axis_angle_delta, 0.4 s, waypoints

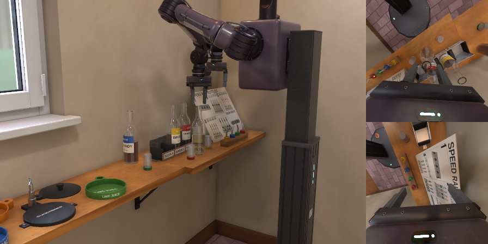R 454 -310 313, 0 0 -100, 99 -17 0, 110. L 375 7 257, 0 1 -100, 61 79 0, 48. Base. Camera -502 1476 496, 54 -82 -19, -84 -55 0

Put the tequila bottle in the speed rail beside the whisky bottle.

right position: 0.1 -0.1 -0.1; rotation: 0.56 0.81 -0.14 0.1
left position: 0.1 -0.2 -4.4; rotation: -0.92 -0.40 -0.01 0.3
base: 0.0 0.0 0.0
